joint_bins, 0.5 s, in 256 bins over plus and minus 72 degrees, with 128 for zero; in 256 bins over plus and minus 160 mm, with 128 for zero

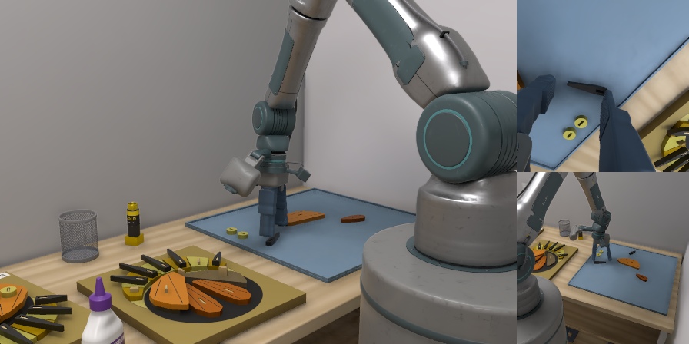R joints -4 43 109 11 32 -45, 531 60 38, -7 9 -99, -64 76 11, 72. Torso joints 281. Base. Camera -544 663 472, 86 -46 -24, -47 -88 0

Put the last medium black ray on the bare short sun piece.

127 127 130 128 127 127 203 128 128 128 128
